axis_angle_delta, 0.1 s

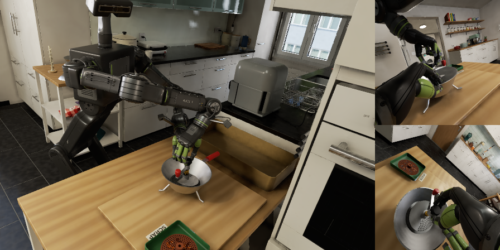R 561 -248 977, -1 0 -100, -44 -90 1, 24, tips 14 28 124, 24 69 125, 5 67 125, -10 43 56, -22 42 51. L 486 -187 926, 6 -71 -70, -63 51 -58, 0, tips 16 -42 124, 24 -55 125, 7 -53 126, -10 -43 56, -22 -42 50. Base. Camera 766 -1016 1527, -25 86 -45, 94 33 10

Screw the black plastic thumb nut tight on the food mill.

right position: 0.1 -0.1 0.1; rotation: 0.00 0.00 1.00 19.0; gripper: 3.3; thumb: 0.0 -0.7 0.0; index: 0.0 0.5 0.0; middle: 0.0 0.5 0.0; ring: 0.0 0.0 0.0; little: 0.0 0.0 0.0
left position: -0.1 0.0 0.0; rotation: 0.45 0.86 -0.25 0.1; gripper: 0.0; thumb: 0.0 -1.8 -0.8; index: -0.2 0.8 -0.3; middle: -0.2 1.3 -0.7; ring: 0.0 0.1 0.0; little: 0.1 0.0 0.0
base: 0.0 0.0 0.0
